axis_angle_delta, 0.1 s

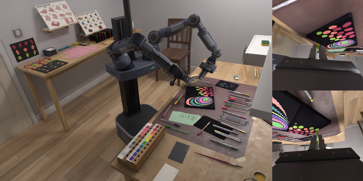R 506 150 87, 7 71 -70, -100 9 0, 8. L 516 256 87, -7 -71 -70, 100 -9 0, 10. Base. Camera 1362 -859 820, -73 45 -51, 57 81 -10

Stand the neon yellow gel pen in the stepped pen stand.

right position: 0.0 -0.1 0.0; rotation: 0.54 -0.71 -0.46 0.1; gripper: 1.7
left position: 0.0 0.1 0.0; rotation: 0.98 -0.18 -0.06 0.1; gripper: 0.0
